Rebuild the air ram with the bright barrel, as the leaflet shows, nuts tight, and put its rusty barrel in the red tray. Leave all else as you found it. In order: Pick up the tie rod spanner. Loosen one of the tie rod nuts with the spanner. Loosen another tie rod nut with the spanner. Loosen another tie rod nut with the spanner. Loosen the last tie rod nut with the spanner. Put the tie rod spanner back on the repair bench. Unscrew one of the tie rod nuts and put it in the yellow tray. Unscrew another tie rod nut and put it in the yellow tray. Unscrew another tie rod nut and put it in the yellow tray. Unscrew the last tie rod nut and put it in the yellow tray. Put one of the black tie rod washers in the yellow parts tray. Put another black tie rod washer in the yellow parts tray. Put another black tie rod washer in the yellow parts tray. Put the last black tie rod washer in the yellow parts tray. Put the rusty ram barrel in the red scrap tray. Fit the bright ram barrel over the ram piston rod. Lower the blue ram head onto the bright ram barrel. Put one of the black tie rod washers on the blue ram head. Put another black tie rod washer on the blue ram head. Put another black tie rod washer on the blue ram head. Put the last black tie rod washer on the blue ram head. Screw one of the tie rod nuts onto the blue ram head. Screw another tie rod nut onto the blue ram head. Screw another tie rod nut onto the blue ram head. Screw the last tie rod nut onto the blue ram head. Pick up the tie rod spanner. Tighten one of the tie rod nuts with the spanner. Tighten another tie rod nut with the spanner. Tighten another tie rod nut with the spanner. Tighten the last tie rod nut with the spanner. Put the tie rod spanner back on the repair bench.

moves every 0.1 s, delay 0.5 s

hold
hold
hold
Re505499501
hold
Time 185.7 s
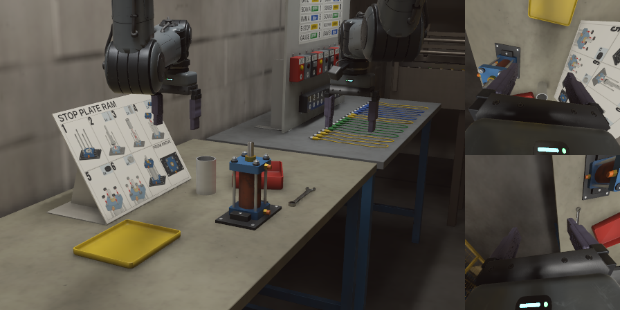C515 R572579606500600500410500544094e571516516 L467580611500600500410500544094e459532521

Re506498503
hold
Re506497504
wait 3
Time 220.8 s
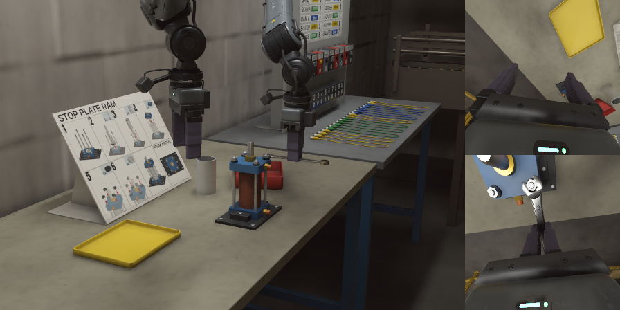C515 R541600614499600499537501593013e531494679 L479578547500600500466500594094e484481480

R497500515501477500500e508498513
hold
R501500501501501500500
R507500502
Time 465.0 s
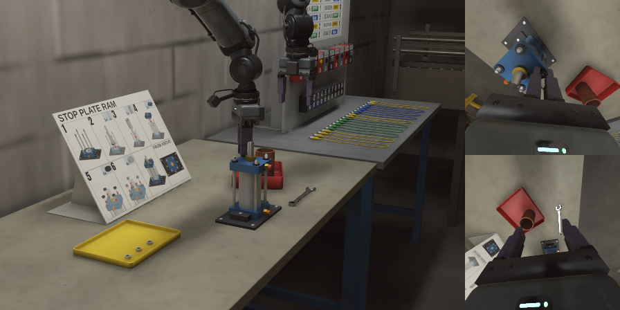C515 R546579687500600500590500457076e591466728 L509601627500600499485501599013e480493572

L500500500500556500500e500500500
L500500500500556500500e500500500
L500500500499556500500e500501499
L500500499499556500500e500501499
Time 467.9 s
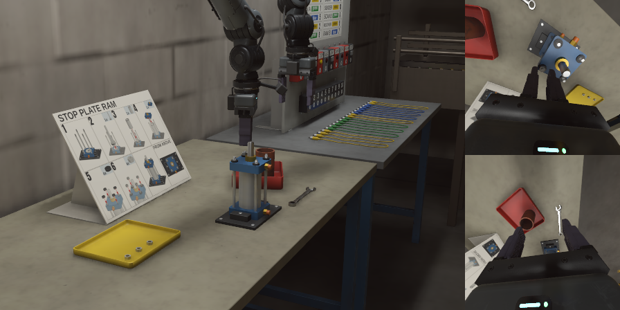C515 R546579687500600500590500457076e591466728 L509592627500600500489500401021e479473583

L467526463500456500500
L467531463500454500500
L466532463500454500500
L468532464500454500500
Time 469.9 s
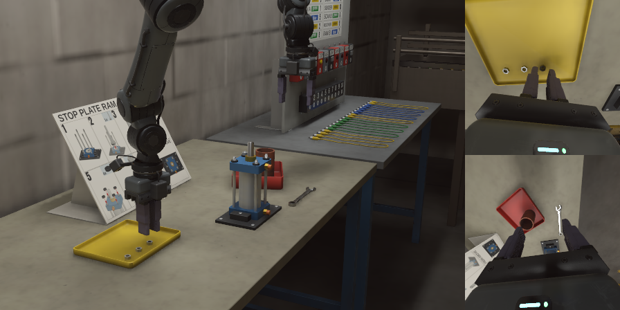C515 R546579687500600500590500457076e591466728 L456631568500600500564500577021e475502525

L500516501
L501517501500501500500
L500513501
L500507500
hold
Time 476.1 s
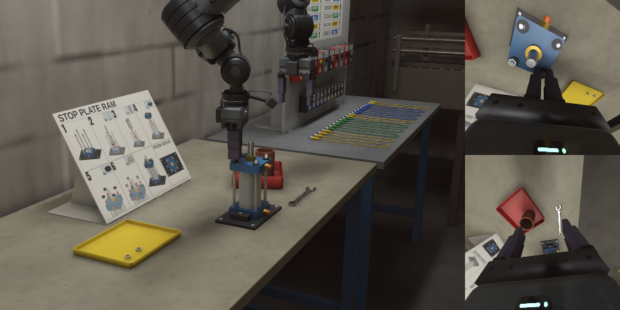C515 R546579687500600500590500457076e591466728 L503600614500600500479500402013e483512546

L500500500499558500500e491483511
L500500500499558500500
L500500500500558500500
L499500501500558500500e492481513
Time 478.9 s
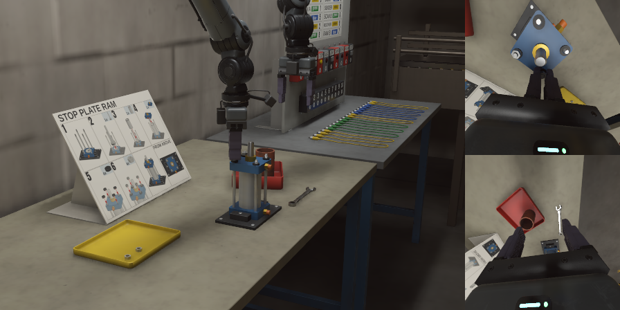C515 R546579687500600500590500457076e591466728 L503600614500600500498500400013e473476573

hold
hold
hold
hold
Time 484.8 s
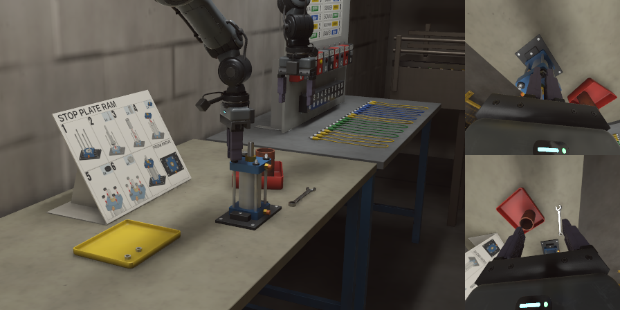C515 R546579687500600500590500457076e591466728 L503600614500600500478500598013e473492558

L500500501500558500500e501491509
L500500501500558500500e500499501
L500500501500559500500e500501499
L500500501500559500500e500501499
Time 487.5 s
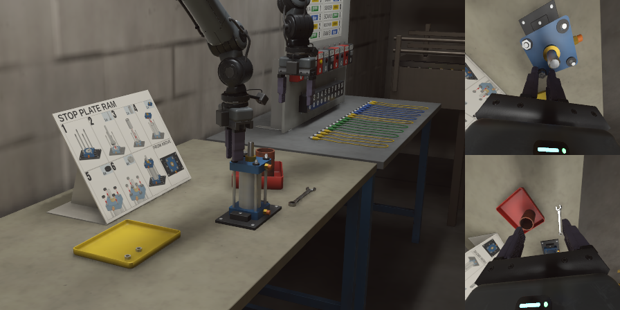C515 R546579687500600500590500457076e591466728 L503601614500600500559500419021e472485565

L500501500500442500500
L500500501500442500500e506514491
L501500500500442500500
L500500500500441500500
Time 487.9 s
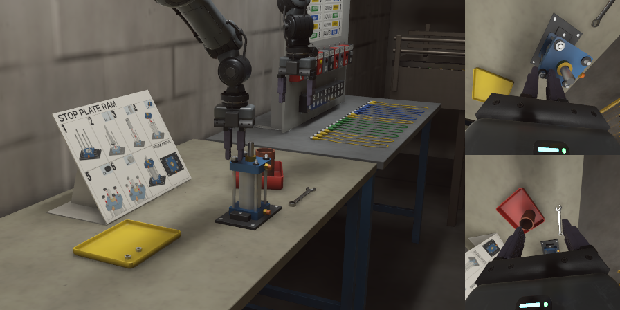C515 R546579687500600500590500457076e591466728 L503600614501600500600499496021e473494557

L500501499500441500500
L500500500500442500500
L500500500500442500500
L500500500500442500500
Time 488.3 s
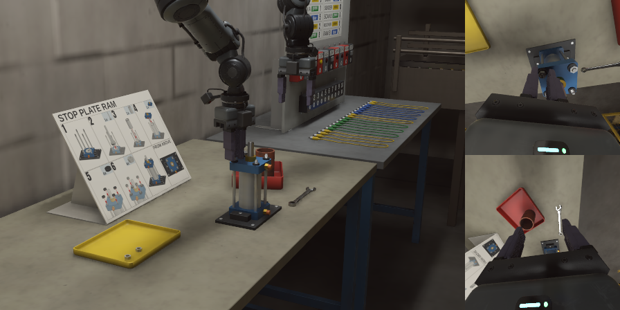C515 R546579687500600500590500457076e591466728 L503600614500600500566500575021e476501552

L500501500499442500500e507509497
L500501500499441500500e500500502
L500500501500442500500e498497502
L500499500500442500500e500499500
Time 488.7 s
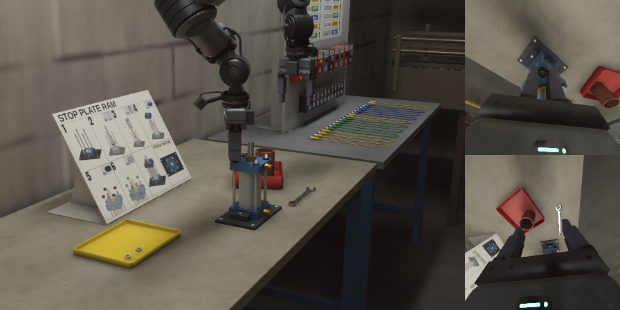C515 R546579687500600500590500457076e591466728 L503600614500600500482500598021e480508548

L500500500500441500500e499499501
L500500500500441500500e500501500
L500500500500442500500e501502499
L500500500500442500500
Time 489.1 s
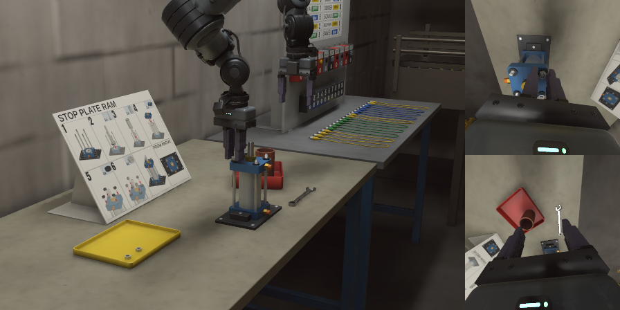C515 R546579687500600500590500457076e591466728 L503601614500600500412500547021e483512546

L500500500500441500500e510511495
L501500499500445500488
L500500500500467500500
L500500500500489500500
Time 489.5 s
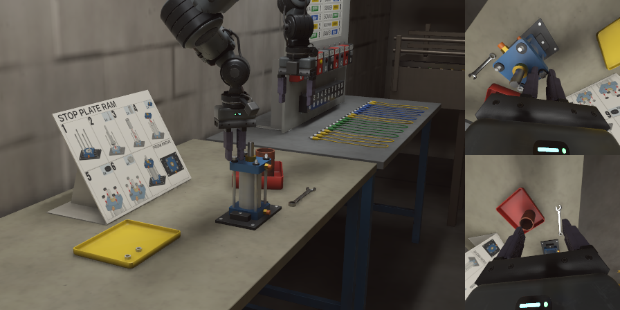C515 R546579687500600500590500457076e591466728 L503601614500600500408500460021e483512546

hold
hold
hold
L500500500500504500500
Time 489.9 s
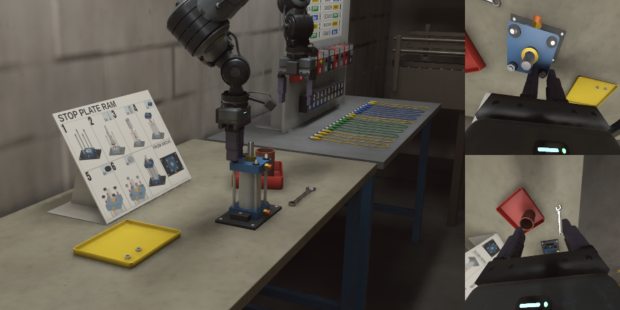C515 R546579687500600500590500457076e591466728 L503600614500600500472500404021e486516544

L500500500500525500496
L501500501500547500500e487486507
L501501501500557500500e480476512
L500501500500558500500
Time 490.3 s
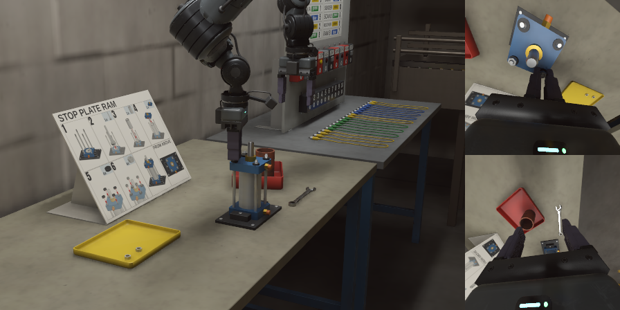C515 R546579687500600500590500457076e591466728 L503600614500600500482500402013e487517544

L500501500500558500500
L500501500500558500500e490483510
L500501500500558500500
L500500500500559500500
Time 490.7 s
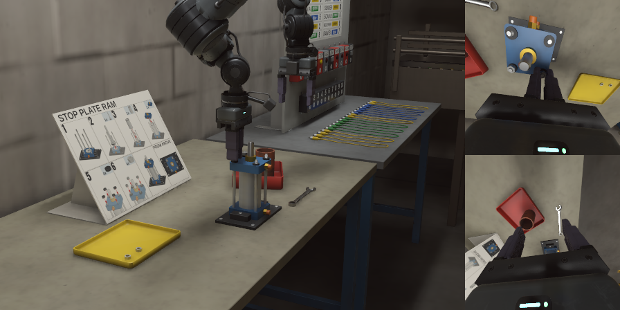C515 R546579687500600500590500457076e591466728 L503600614500600500447500415013e484513545

L500500500500559501500
L500500500500558501500
L500500500500558500500
L500500500500558500500
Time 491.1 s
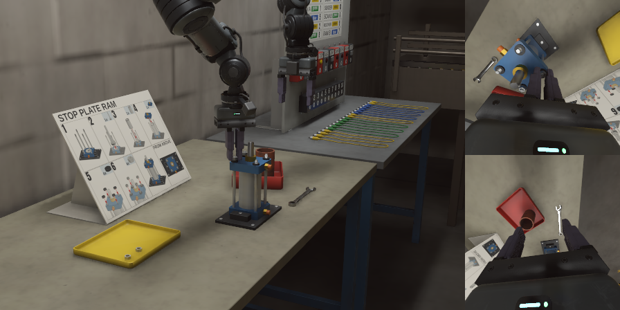C515 R546579687500600500590500457076e591466728 L503600614500600500401501489013e478505550

L500500500500558500500
L500500500500559500500
L500500500500559500500e497480517
L500500500500558500500
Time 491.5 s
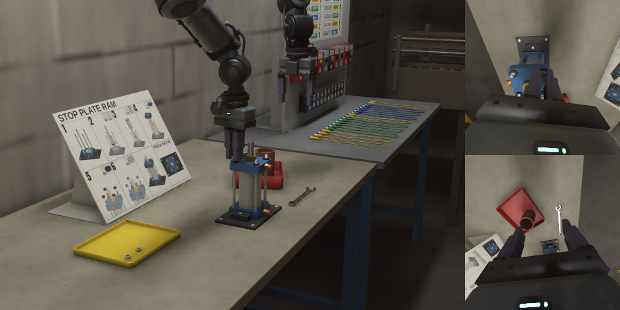C515 R546579687500600500590500457076e591466728 L503601614500600500429500571013e475498554

L500500500500558500500
L500500500501558500500e500479518
L500500500501558500500
L500500500500559500500e502490511
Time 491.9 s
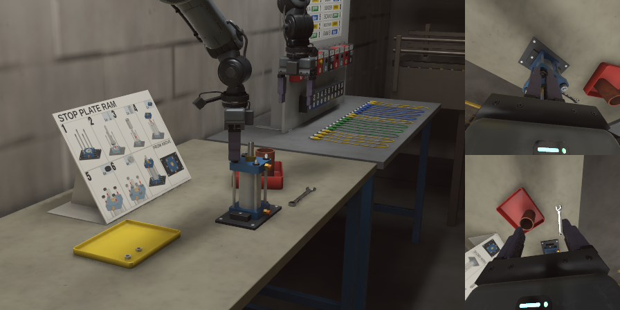C515 R546579687500600500590500457076e591466728 L503601614500600500512500599013e473491560

L500500500500558501500e501499502
L500500500500558500500e500500500
L500500500500559500500e500501500
L500500500500559500500e500501499
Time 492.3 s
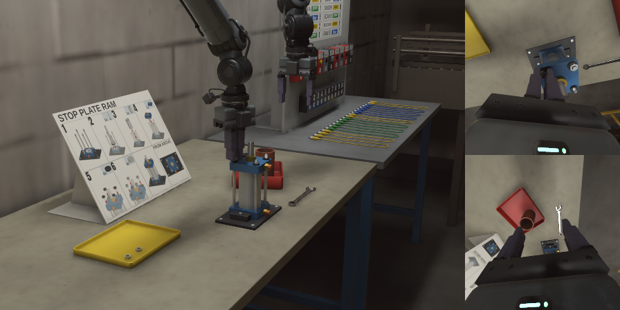C515 R546579687500600500590500457076e591466728 L503601614501600500585500553013e472481568

L500500500500558500500e500501499
L500500500500558500500
L500500500500559500500
L500500500500555500510
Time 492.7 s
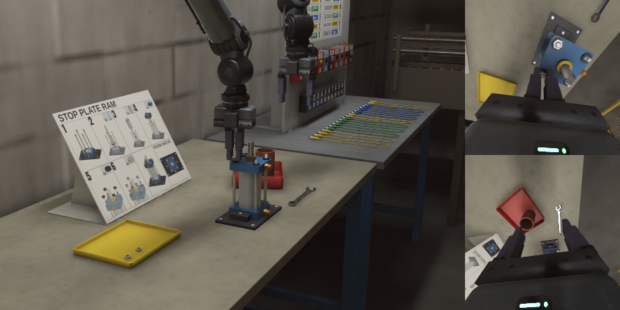C515 R546579687500600500590500457076e591466728 L503601614500600500594500467013e472479570

L500500500500533500508
L500500500500511500500
hold
hold
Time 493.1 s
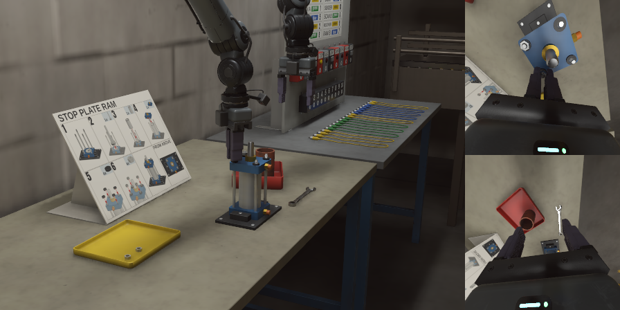C515 R546579687500600500590500457076e591466728 L503601614500600500533500406013e473477572

hold
hold
hold
L500500500500477500500e496513488
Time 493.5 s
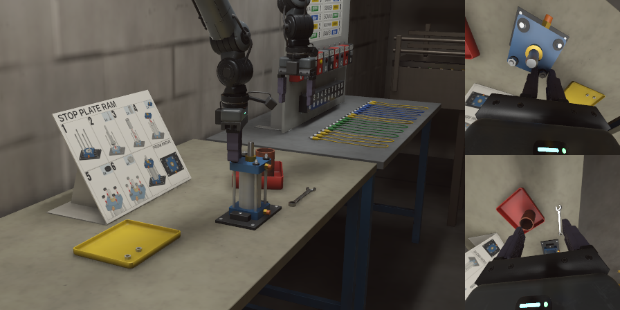C515 R546579687500600500590500457076e591466728 L503601614500600500481501402023e474472577

L501500500499453500500e492527473
L500501499499446500500
L499501500500446501500
L500500501500446501500
L500500500500445500500
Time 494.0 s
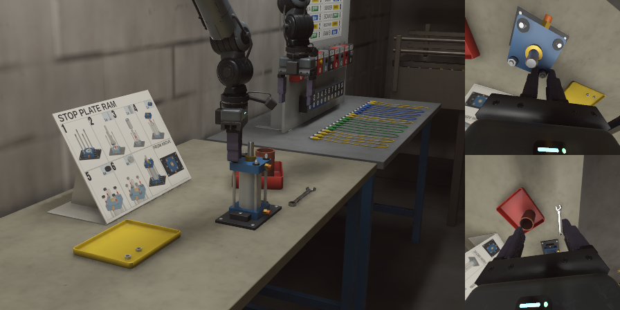C515 R546579687500600500590500457076e591466728 L503601614500600500485500401021e474472577

L500500500500445500500
L500500500500446500500
L500500500501446500500
L500500500500445501500
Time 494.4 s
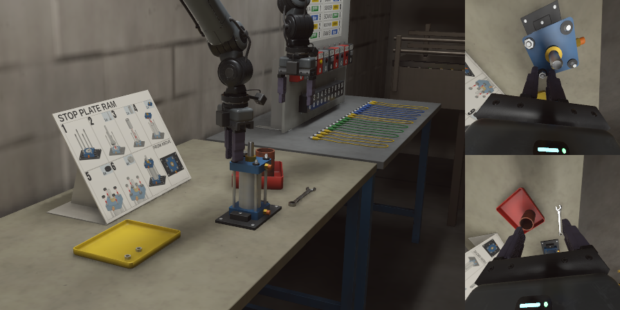C515 R546579687500600500590500457076e591466728 L503601614500600500563500422021e472483567

L500501500500446500500
L501501501500446500500e505513491
L500500499500445500500
L500500501500445501500
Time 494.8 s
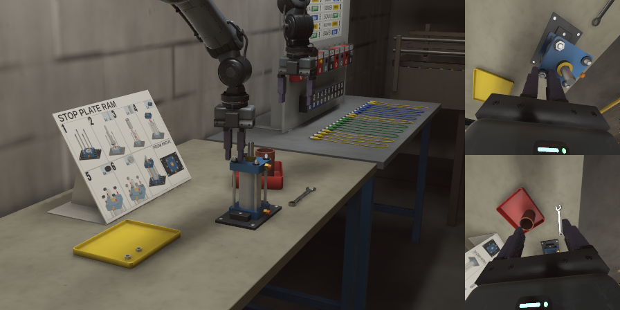C515 R546579687500600500590500457076e591466728 L503601614501600500600499495021e473491560

L500500500499446500500
L500500500500446500500
L500500500500445500500e507513492
L501501500500446500500
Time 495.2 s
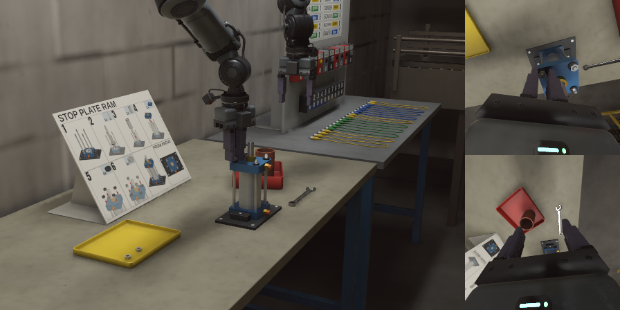C515 R546579687500600500590500457076e591466728 L503601614500600500571500571021e475498554

L500500500500446501500
L500500499500445500500e507509495
L500500500500445500500e501500500
L499500501500445500500e500500501
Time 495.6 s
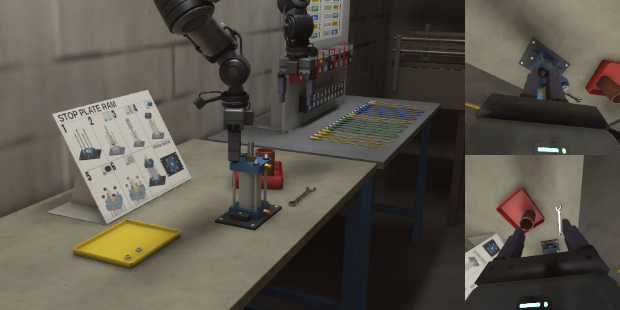C515 R546579687500600500590500457076e591466728 L503601614500600500494500600021e478505550

L500500501500446500500e500500501
L500500499500446500500e498498502
L500500500500445500500e499499501
L500500500500445500500e501500500
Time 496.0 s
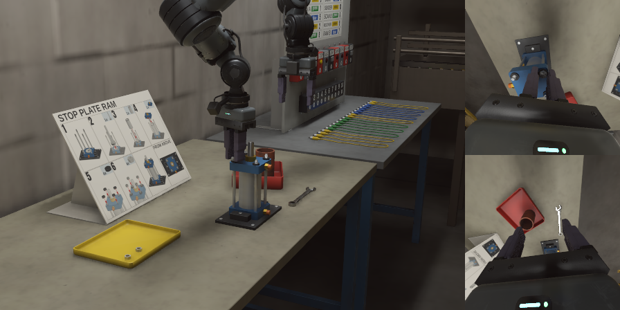C515 R546579687500600500590500457076e591466728 L503601614500600500422500562021e482511547

L500500500500446500500
L500500500500446500500
L501501499500445500500e509512494
L500500500500449500488
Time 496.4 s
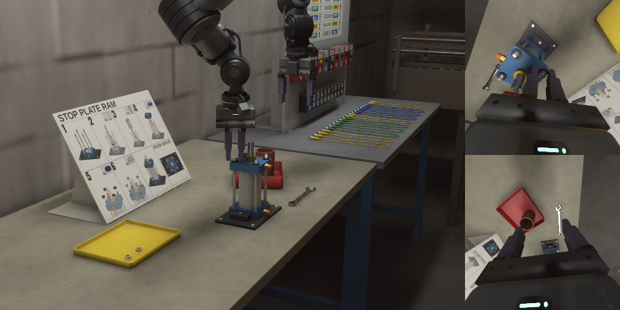C515 R546579687500600500590500457076e591466728 L503601614500600500401500484021e481510547

L499500500500469500500
L500500500500490500500
hold
hold
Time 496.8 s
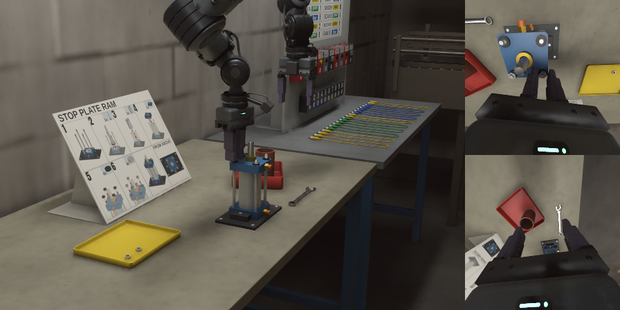C515 R546579687500600500590500457076e591466728 L503601614500600500446500416021e484513546

hold
L500500500500504500496
L500500500500524500500
L500500500500545500500
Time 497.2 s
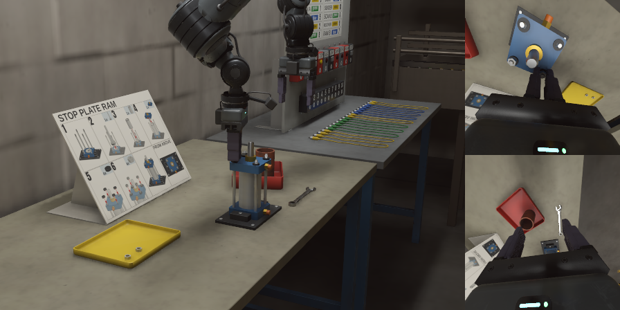C515 R546579687500600500590500457076e591466728 L503601614500600500482500402013e486516545

L500500500500555500500
L500500500500556500500e488485508
L500500500500556500500
L500500500500557500500
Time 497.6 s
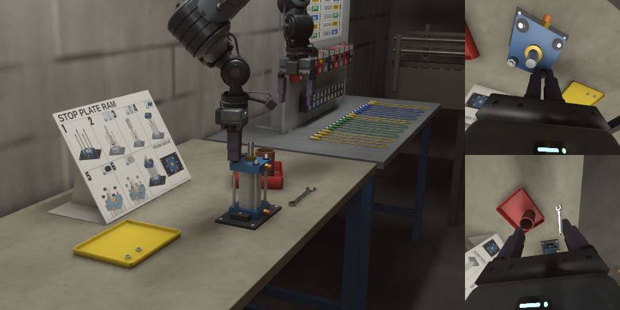C515 R546579687500600500590500457076e591466728 L503601614500600500475500403013e486516545

L500500500500556500500
L500500500500556500500e490483511
L500500500500557500500
L500500500500556500500
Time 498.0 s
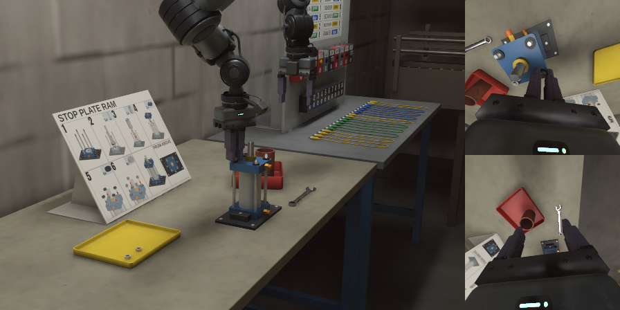C515 R546579687500600500590500457076e591466728 L503601614500600500412500453013e482510547

L500500500500556501500
L500500500500556501500e493481514
L500500500500557500500
L500500500500557500500
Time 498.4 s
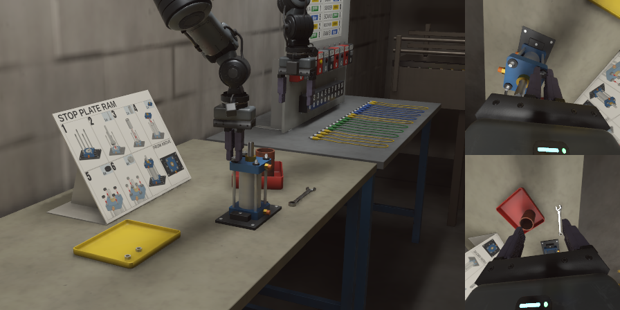C515 R546579687500600500590500457076e591466728 L503601614500600500407500537013e477504551

L500500500500556500500
L500500500500556500500e497479517
L500500500500556500500
L500500500500556500500
